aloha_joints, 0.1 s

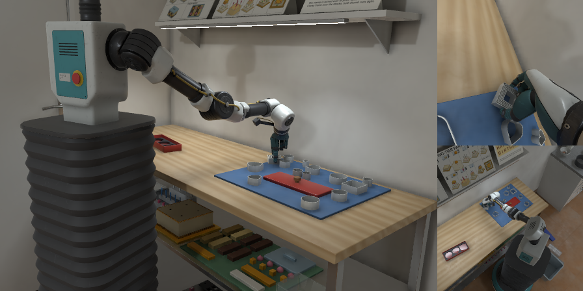R joints 49 19 39 40 -63 -50, 629 -363 31, 0 0 -100, 88 48 0, 34, tips 15 13 124, 15 79 125, 6 44 66, -10 42 59, -22 41 54. Torso joints 433. Base. Camera -915 -1019 500, 83 50 -25, 52 -85 1
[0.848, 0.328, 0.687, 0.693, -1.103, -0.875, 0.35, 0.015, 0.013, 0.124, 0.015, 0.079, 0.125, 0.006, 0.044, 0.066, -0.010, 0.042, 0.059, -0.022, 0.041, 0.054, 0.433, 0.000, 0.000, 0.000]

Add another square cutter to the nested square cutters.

[0.865, 0.327, 0.656, 0.694, -1.097, -0.890, 0.20, 0.015, 0.018, 0.124, 0.015, 0.074, 0.125, 0.006, 0.044, 0.066, -0.010, 0.041, 0.060, -0.021, 0.041, 0.054, 0.433, 0.000, 0.000, 0.000]
